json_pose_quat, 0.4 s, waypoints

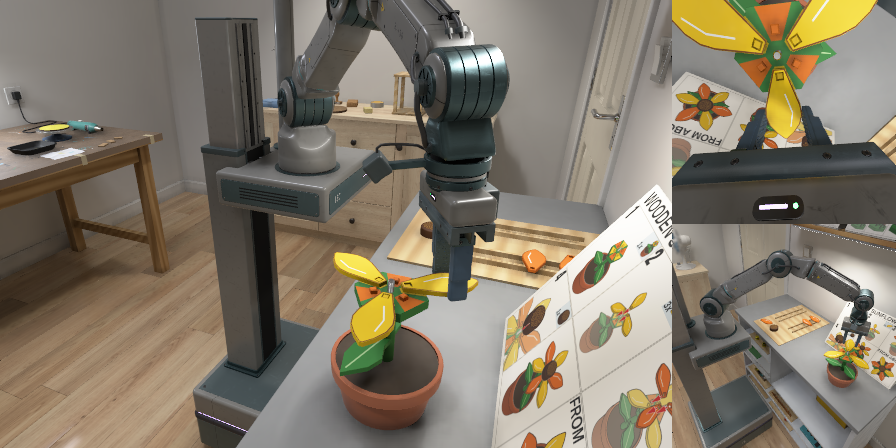R 498 -490 182, 5 2 -100, -51 86 -1, 44. Base. Camera 554 -963 460, -36 84 -41, 92 40 0
{"arm": {"position": [0.498, -0.490, 0.182], "rotation": [0.025, -0.262, 0.965, 0.004], "gripper": 0.044}, "base": [0.000, 0.000, 0.000]}

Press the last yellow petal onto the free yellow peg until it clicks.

{"arm": {"position": [0.498, -0.491, 0.179], "rotation": [0.024, -0.262, 0.965, 0.009], "gripper": 0.054}}
